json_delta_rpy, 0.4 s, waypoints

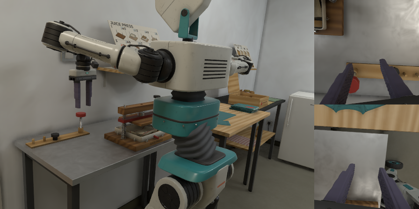R 326 -434 237, 0 0 -100, -100 4 0, 50. L 500 197 182, -1 -1 -100, -25 97 -1, 56. Base. Camera -505 806 450, 65 -73 -21, -74 -67 7

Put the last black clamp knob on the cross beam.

{"right": {"position": {"x": -0.1, "y": 0.1, "z": -0.1}}, "left": {"position": {"x": 66.0, "y": 109.3, "z": -85.3}, "rotation": {"roll": 0.3, "pitch": -0.3, "yaw": 16.7}}}
